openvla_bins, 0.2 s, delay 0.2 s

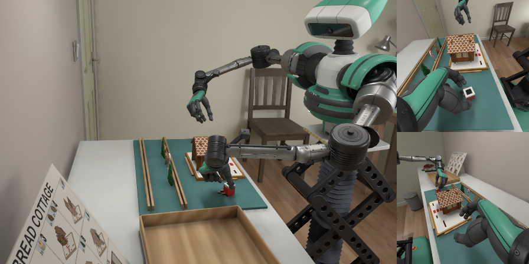R 34 -57 1507, 40 91 -15, -59 12 -80, 44, tips 15 17 124, 23 76 125, 6 76 125, -10 40 66, -22 40 59. L 87 156 1128, 40 76 51, 47 30 -83, 42, tips 15 -18 125, 23 -75 126, 7 -76 126, -10 -40 66, -21 -39 60. Base. Camera 1387, 5 -95 -32

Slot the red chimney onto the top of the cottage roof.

128 128 128 128 128 128 116 128 128 128 128 128 128 128 128 128 128 128 128 128 128 128 129 130 129 128 127 128 70 128 126 128 128 130 128 128 130 128 128 128 128 128 128 128 128 128 128
